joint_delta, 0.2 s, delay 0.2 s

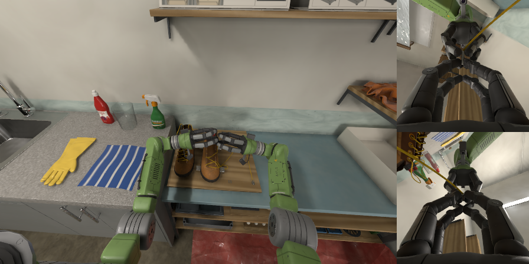R joints 13 4 61 27 144 -122 -109, 571 -55 284, 6 98 19, -91 -2 40, 4, tips 18 -9 147, 18 10 147, -18 7 147, -18 -8 147. L joints 2 8 34 65 129 -98 -110, 577 -28 301, 12 -97 20, 91 3 -41, 2, tips 18 8 147, 18 -10 146, -18 -7 146, -18 6 146. Torso joints 676. Base. Camera 116 14 731, 74 4 -67, 6 -100 1

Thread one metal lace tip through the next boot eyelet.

R500500500500500500500499t500501499i500498498m500493498r500507499 L500498501502500500501498t500496498i500505498m500506498r500494497 B500500500
